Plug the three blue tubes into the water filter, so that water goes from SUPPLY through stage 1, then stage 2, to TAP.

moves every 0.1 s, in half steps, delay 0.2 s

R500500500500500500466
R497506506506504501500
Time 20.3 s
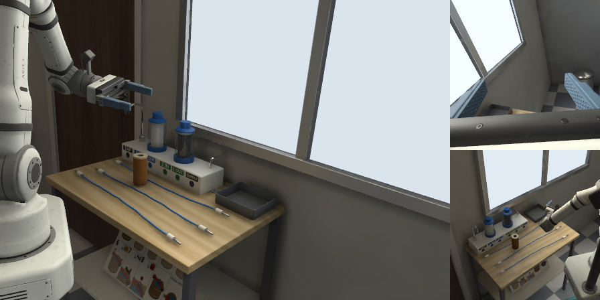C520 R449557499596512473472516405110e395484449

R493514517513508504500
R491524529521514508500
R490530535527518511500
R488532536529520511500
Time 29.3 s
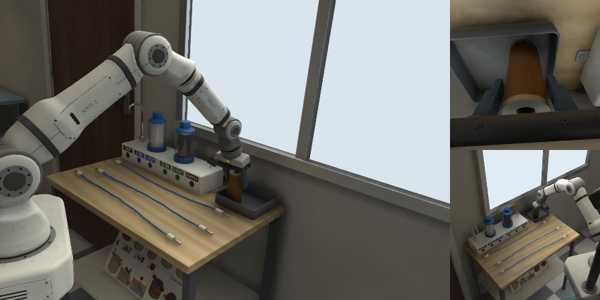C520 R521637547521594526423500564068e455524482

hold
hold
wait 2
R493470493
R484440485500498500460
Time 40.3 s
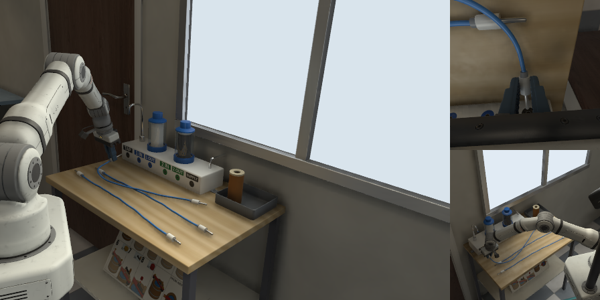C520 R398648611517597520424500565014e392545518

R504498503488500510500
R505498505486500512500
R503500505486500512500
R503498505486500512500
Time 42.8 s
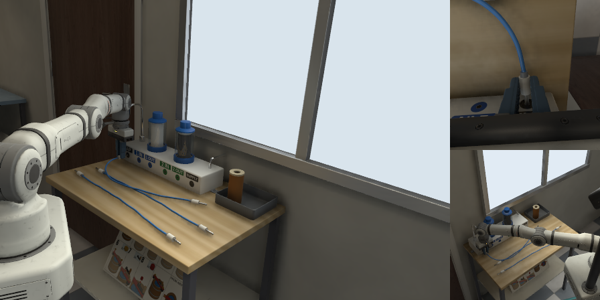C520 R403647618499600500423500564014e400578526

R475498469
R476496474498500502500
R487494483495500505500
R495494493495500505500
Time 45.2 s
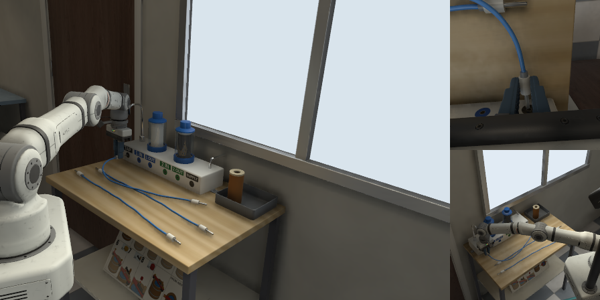C520 R402646616497600497423500564014e400574525

R505500505
R505500505
hold
R508498501500502498500
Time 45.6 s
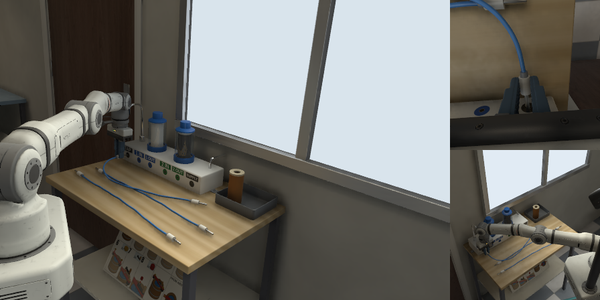C520 R402646616497600497423500564014e400580526

hold
hold
hold
R500498498
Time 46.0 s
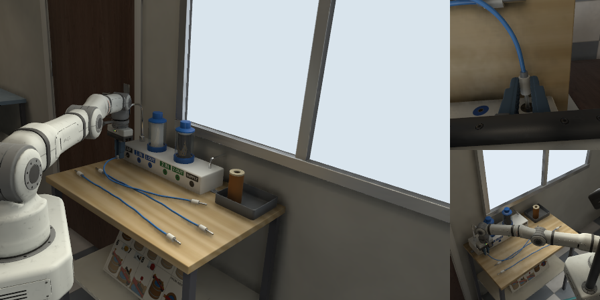C520 R402647617497600497423500564014e400583526

R492500488
R485506479503502496500
R482508477505500497500
R487518483505500497500
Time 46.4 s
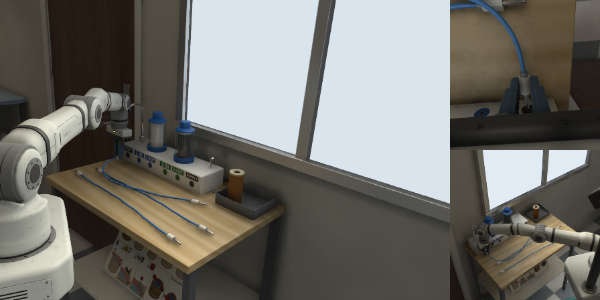C520 R401647614498600498424500565014e399569525

R492522490503500496500
R493520493
R497516495502500498510
R500510498502500500506
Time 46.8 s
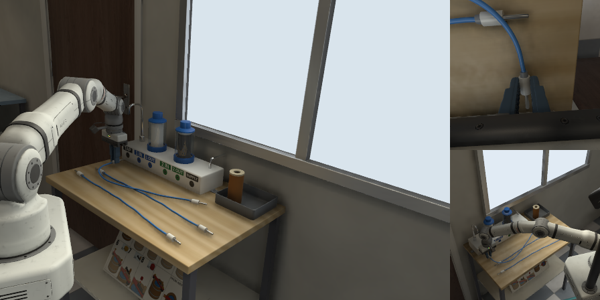C520 R399651611501600500424501565014e397562524

R500502498500500500500
R500500500
R500500500500500498500
R500502500510500492500
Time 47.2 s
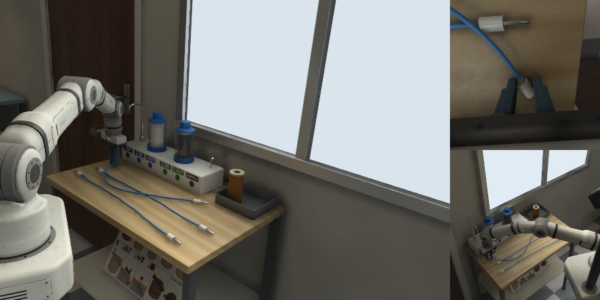C520 R399653611501600500424500565021e397561524

R500500502521500483500
R498498500524500478500
R500500500524500478500
R502500502524500480500
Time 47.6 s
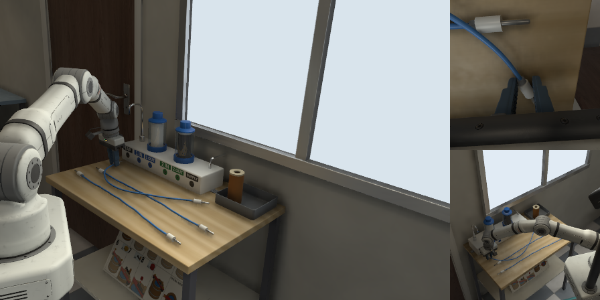C520 R399653611509599510424500565021e395555522

R500498502523500482500
R498500500514500488500
hold
R500500500
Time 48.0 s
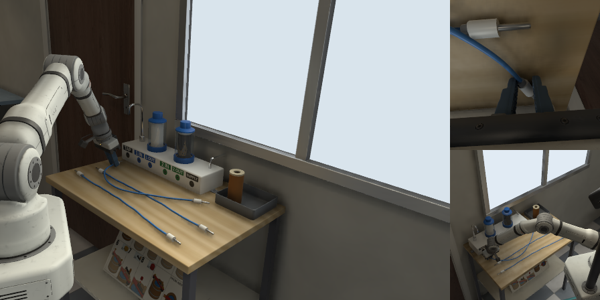C520 R399653611524593528424500565020e390546519

hold
hold
hold
hold
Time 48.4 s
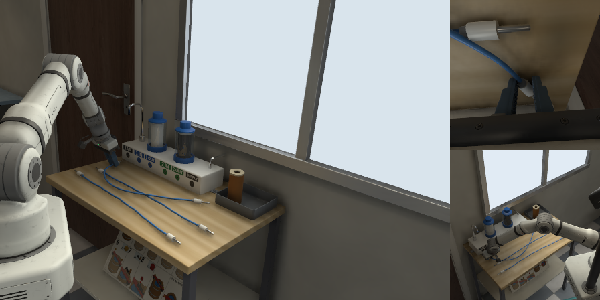C520 R399653611524593528424500565020e390546519

hold
R503500505495500505500
R507502509488500510490
R507502507490500508490
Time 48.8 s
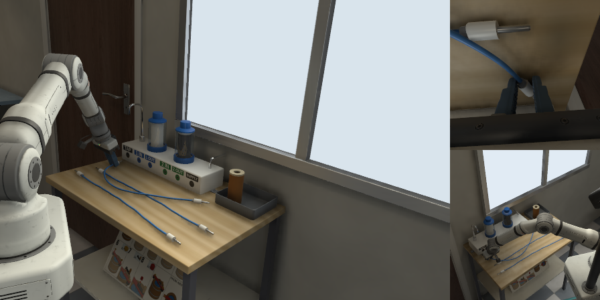C520 R399653611522594526424500565020e390546519

R502500502497500504491
R498500498500500500492
R500500498500500500493
R500500500500500500493
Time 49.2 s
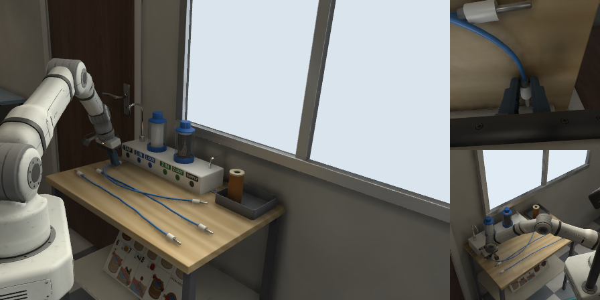C520 R400653612519596522424500565015e392549520

hold
R500500500
hold
hold
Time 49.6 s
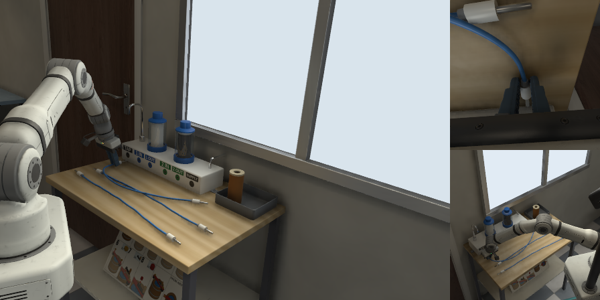C520 R400654612519596522424500565014e392549520

hold
hold
R496490497
R495480495502500498500
